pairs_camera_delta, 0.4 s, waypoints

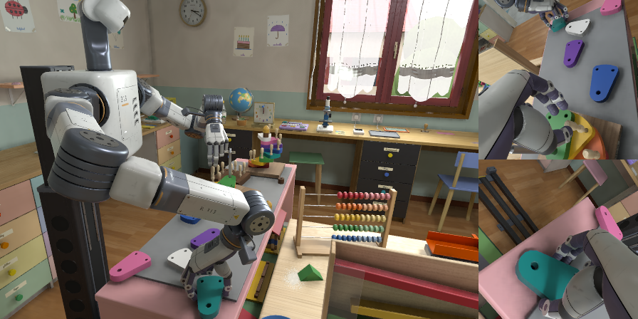R -68 300 671, 3 93 37, -100 4 -2, 55, tips 15 11 124, 23 80 125, 6 82 125, -10 40 66, -22 39 60. L -98 8 1076, -2 95 31, -21 -31 93, 22, tips 15 -28 124, 24 -65 125, 6 -66 126, -10 -41 61, -22 -41 55. Base. Camera 1322, 1 -95 -32

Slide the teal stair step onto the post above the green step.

R: position x=+1 y=-22 z=-3 rotation rx=+0.0 ry=+0.9 rz=+0.3 grip=-18 thumb thumb_x=+1 thumb_y=+23 thumb_z=-3 index index_x=-1 index_y=-12 index_z=-1 middle middle_x=+0 middle_y=-12 middle_z=-2 ring ring_x=+0 ring_y=+0 ring_z=-5 little little_x=+1 little_y=+0 little_z=-5 | L: position x=+5 y=+16 z=-10 rotation rx=+0.2 ry=+0.2 rz=-0.4 grip=-1 thumb thumb_x=+0 thumb_y=+0 thumb_z=+0 index index_x=+0 index_y=+0 index_z=+0 middle middle_x=+0 middle_y=+0 middle_z=+0 ring ring_x=+0 ring_y=+1 ring_z=+4 little little_x=+1 little_y=+2 little_z=+3 | base forward=+0 left=+0 turn_left=+0.0
